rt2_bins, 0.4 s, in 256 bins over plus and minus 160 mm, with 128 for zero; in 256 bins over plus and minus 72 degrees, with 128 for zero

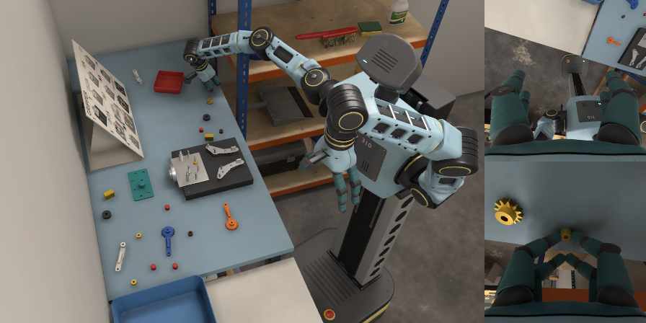R 153 -746 22, -37 0 -93, -1 -100 0, 12, tips 18 -13 130, 19 15 131, -19 7 128, -19 -7 128. L 412 166 532, 0 0 -100, 0 -100 0, 112, tips 19 66 131, 19 -66 131, -19 -66 131, -19 66 131. Base. Camera 954 600 1375, -38 -53 -76, -83 56 2

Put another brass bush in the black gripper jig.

0 155 158 153 128 128 126 255 128 126 129 128 130 129 128 131 129 128 125 129 128 128 128 128 128 128 0 128 128 128 128 128 128 128 128 128 128 128 128 128 128 128
